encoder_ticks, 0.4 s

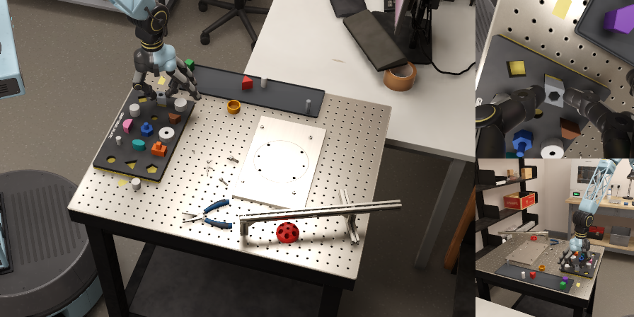R joints 54 35 44 131 -52 30 40, 531 -139 938, 5 -1 -100, 99 -16 5, 20, tips 0 -23 176, 30 95 177, 0 20 178, -30 100 174. Torso joints 559. Base. Camera 283 -1594 2383, 20 61 -76, 95 -30 1
2665,2445,2550,3538,1454,2390,2508,20,0,-23,176,30,95,177,0,20,178,-30,100,174,559,0,0,2048

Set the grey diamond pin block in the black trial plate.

2642,2448,2524,3542,1429,2375,2534,5,0,-17,174,30,96,176,0,9,174,-30,100,175,558,0,0,2048
